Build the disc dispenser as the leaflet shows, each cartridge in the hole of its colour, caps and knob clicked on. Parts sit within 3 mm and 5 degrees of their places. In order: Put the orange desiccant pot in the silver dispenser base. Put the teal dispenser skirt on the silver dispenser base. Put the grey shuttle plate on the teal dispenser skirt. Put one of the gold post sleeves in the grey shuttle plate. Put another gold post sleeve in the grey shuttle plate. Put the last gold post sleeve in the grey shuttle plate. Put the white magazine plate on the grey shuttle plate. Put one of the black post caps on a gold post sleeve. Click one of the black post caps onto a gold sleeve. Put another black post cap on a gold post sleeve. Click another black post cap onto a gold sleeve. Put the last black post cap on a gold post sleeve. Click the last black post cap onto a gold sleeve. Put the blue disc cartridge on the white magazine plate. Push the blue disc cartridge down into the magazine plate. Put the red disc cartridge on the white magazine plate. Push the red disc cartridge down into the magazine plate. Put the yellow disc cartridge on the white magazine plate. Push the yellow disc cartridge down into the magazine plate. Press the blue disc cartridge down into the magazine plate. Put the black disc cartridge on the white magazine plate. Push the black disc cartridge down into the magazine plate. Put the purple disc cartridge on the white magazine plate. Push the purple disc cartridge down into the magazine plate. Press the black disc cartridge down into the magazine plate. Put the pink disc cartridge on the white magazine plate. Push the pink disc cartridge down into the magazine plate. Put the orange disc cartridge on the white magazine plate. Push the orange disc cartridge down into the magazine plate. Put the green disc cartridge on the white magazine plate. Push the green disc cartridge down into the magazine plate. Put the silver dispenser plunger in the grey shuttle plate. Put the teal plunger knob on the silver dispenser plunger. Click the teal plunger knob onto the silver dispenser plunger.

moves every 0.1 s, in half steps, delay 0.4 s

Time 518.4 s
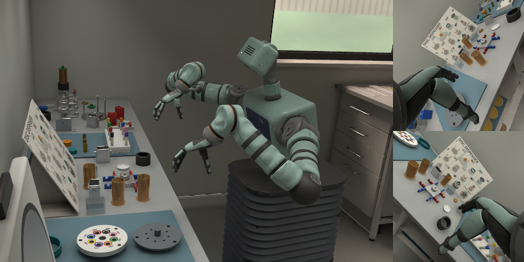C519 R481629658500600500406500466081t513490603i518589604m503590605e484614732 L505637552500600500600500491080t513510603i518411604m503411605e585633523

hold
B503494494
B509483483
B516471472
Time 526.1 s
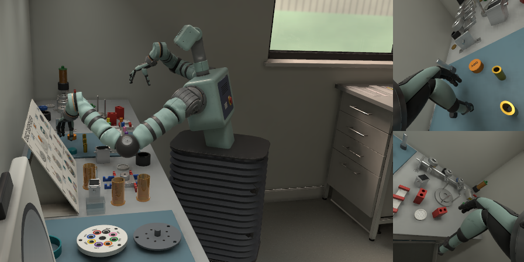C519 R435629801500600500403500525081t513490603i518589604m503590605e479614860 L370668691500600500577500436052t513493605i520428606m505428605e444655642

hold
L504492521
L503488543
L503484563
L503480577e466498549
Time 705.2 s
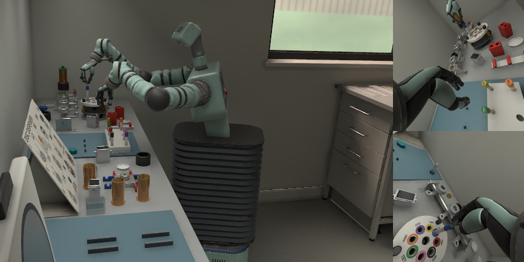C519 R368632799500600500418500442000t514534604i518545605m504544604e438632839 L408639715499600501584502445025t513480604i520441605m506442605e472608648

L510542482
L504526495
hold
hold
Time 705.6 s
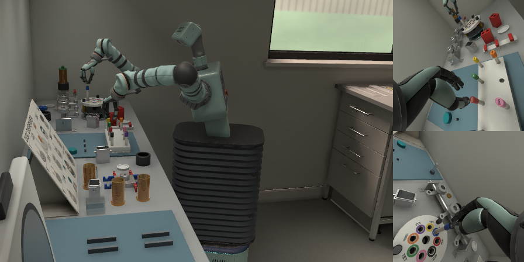C519 R369632799500600500418500442000t514534604i518545605m504544604e438632839 L416647698500600501583501444025t513480604i520441605m506442605e496584649

hold
hold
hold
R501498502 L501498502
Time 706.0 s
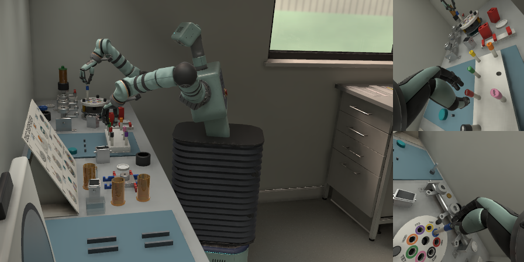C519 R368632799500600500418500442000t514534604i518545605m504544604e438632839 L417652697500600501583500444025t513480604i520441605m506442605e496584649

L501498504
hold
hold
R503496503
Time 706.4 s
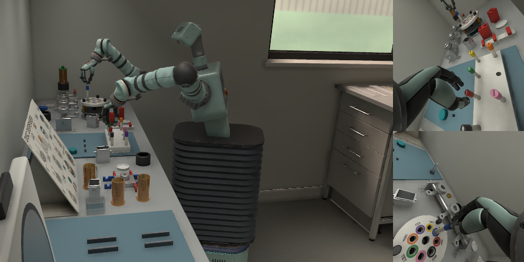C519 R368632799500600500418500442000t514534604i518545605m504544604e438632839 L417652697500600501582500443025t513480604i520441605m506442605e496584649

hold
R503502503 L502502501
R501512502 L504512501
R502520501 L504520501
R502524501 L502522501
R503528503i500499500e506524495 L502514501
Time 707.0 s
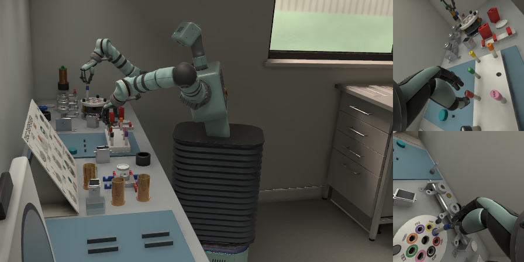C519 R368632799500600500418500442000t514534604i518545605m504544604e438632839 L416652698500600500582500443025t513480604i520441605m506442605e495584649

R503542505500500500500t500502500m499501500 L501504502
R500548506t500503499m499502500
R498552508t501506499i500502501m498504501
R498552506t501508498i501503501m499504501
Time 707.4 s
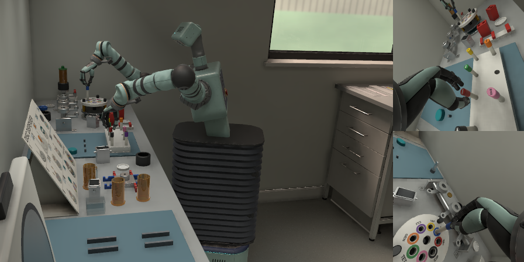C519 R368635799500600500418500442000t513533604i517544604m504543604e439635839 L417656697500600501582500443025t513480604i520441605m506442605e494586648

R500550506t501509497i501504502 L499498502
R502540507t501509496i501504501m501502501
R502528507
Rt499497501i499496499m502494499
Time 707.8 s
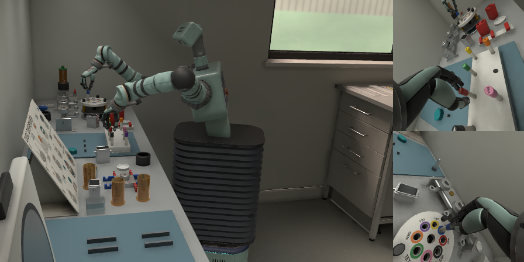C519 R368642799499600499418499442000t513533605i517542604m503544603e440640839 L417657697500600501582500443025t513480604i520441605m506442605e493588647

Rt498494502i498493498m501490498
R501512504t498492502i498491497m501487497
R501502504m500488496
R503492503t498496501i499498499m500492497
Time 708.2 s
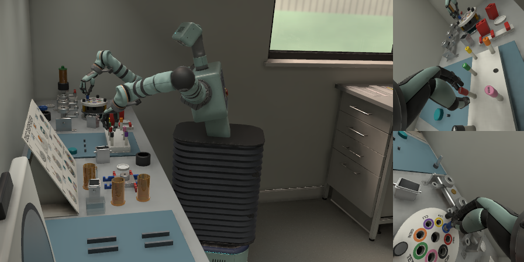C519 R368647799499600499419499442000t514537603i519546605m503548604e442644840 L417658697500600501582500443025t513480604i520441605m506442605e493587647

R505480504t498499500i500501500m500503500
R505476504t499503499i501503501m500507502
Rt500505499m500507502
Rt501504499
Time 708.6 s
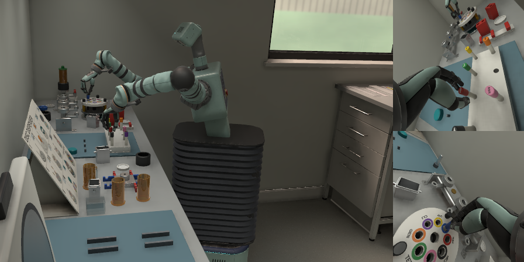C519 R368647799500600500418499442000t513533604i517541604m504537603e441643840 L417658697500600501582500443025t513480604i520441605m506442605e493587648

Rm500502500
R502498501
R503492511 Lt500496500i500504500m500504500
R505486533 L504496499
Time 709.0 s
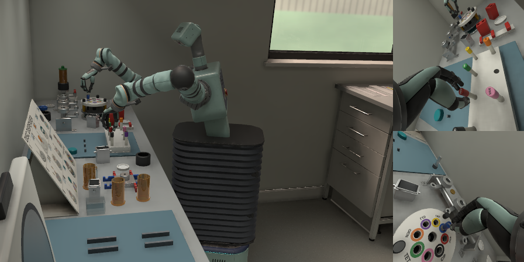C519 R368644800500600500418500442000t512532604i517543604m504541603e441641840 L417657698500600500582500443025t513480604i520441605m506442605e494587648

R508478557 L506496500i500505500
R509470576 Lt500497500i500505500m500504500
R510466586 Lt500498501i500505500m500504501
R510464593 Lt500498501i500505500m500504501
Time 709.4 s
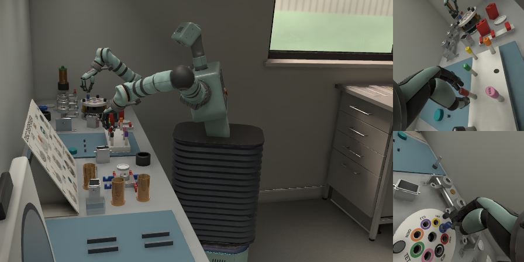C519 R368644801500600500418500442000t512534604i518544604m504543603e441641840 L416658698500600501582500443024t513479604i520442605m506443605e494587648

R511464591e505480539 Lt500497500i500504500m500505500
R509466588e505478533 Lt500495500
R509470576 Lt500497499m500501499
R508476559 Lt500493498i500503499m500502499
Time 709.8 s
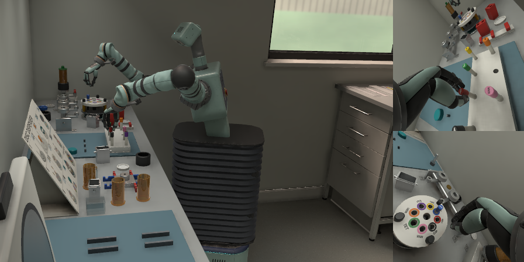C519 R369638816500600500418500442000t512534604i518544604m504543603e442639849 L417657698500600501582500443014t513475604i520448605m506448605e494586648

R506484537 L502486501t501490497i499505498m499504498
R504492514 L502464501t501489497m499505498
R503496503 L501442502t501489497i499506498m499506498
L500426508
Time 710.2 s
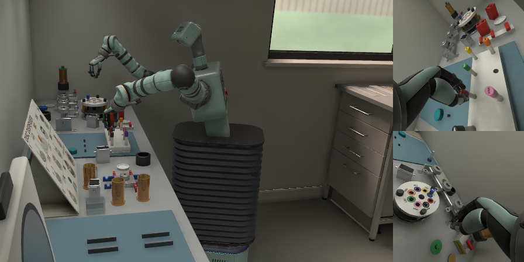C519 R371631834500600500419500442000t512534604i518544604m504543603e443635858 L417657698500600501582500443010t513474605i520451606m506451605e494586648

L490420526498498499500i499507498
L479418550498496499500t501489496
L469426564500492500500t501488496e391646468
L459442574502490501500e355650497
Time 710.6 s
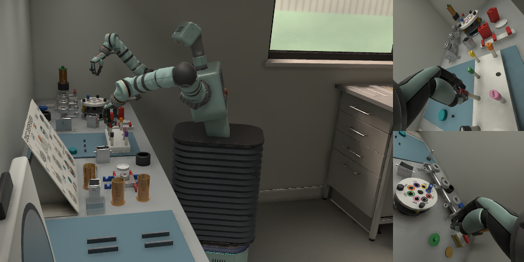C519 R371630839500600500418500442000t512534604i518544604m504543603e444633860 L417651698500600500582500443008t513472604i520451605m505452605e496583649

L453454588501490502500e348596541
L453464597499490502500
L456470600498490501500
L457478602499490502500
